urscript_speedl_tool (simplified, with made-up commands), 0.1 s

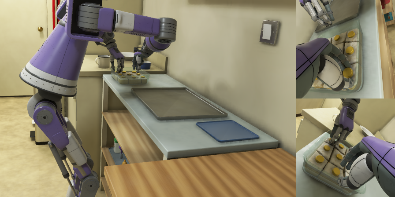R -40 343 1708, -9 97 22, -36 -24 90, 24, tips 15 27 124, 23 66 125, 7 66 125, -10 40 66. L -171 389 1852, 1 100 0, -75 0 66, 27, tips 15 -27 124, 23 -69 125, 6 -69 126, -10 -40 66. Base. Camera 441, 2 29 96, 100 -7 0

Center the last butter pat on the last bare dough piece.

right: speedl(in_tool([0.000, 0.000, 0.000, 0.00, 0.00, 0.00]), a=5)
right: rq_move(191)
right: set_thumb([0.000, 0.000, 0.000])
right: set_index([0.000, 0.000, 0.000])
right: set_middle([0.000, 0.000, 0.000])
right: set_ring([0.000, 0.000, 0.000])
left: speedl(in_tool([0.001, -0.010, -0.074, 0.00, 0.00, 0.00]), a=5)
left: rq_move(181)
left: set_thumb([0.000, 0.000, 0.000])
left: set_index([0.000, 0.000, 0.000])
left: set_middle([0.000, 0.000, 0.000])
left: set_ring([0.000, 0.000, 0.000])
set_base([0.000, 0.000, 0.00])
